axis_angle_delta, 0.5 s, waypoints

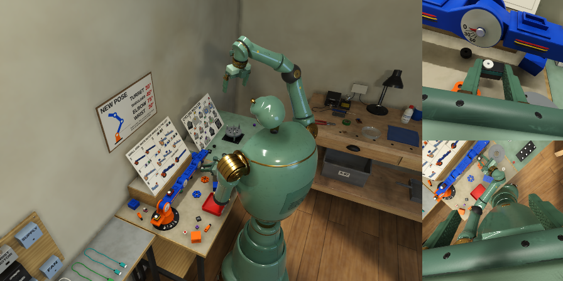R 301 33 718, 19 0 -98, 0 -100 0, 110. L 486 108 69, 76 50 -42, 55 -83 0, 33. Base. Camera -657 821 1354, 65 -44 -62, -56 -83 -1

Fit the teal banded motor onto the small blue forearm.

right position: 0.0 0.0 0.0; rotation: -0.69 0.72 -0.07 0.4
left position: -6.4 2.8 9.8; rotation: 0.60 0.55 0.59 0.4; gripper: 0.1
base: 0.0 0.0 0.0
